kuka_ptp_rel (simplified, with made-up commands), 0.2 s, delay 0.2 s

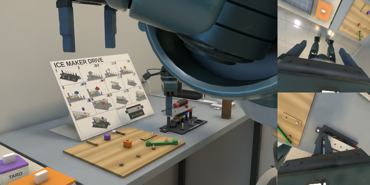R joints 88 74 -109 89 -90 69 164, 428 -468 923, 0 1 -100, 51 -86 -1, 8. L joints 112 29 -84 112 -65 98 -94, 346 65 1200, 0 0 -100, 0 -100 0, 110. Torso joints 474. Base. Camera -16 507 1226, 50 -84 -21, -86 -51 -1

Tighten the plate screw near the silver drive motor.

R: GRIP(22.9)
